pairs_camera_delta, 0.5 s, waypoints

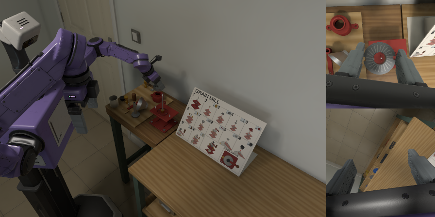R -213 21 715, 1 76 66, 7 -65 75, 94. L -22 -134 1407, 42 48 77, 54 55 -63, 57. Base. Camera 1085, -1 -75 -66

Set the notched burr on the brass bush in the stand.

R: position x=+0 y=+0 z=+0 rotation rx=+0.1 ry=+0.0 rz=+0.0 | L: position x=+23 y=+28 z=-31 rotation rx=+0.0 ry=-1.5 rz=-1.9 grip=-9 | base forward=+0 left=+0 turn_left=+0.0
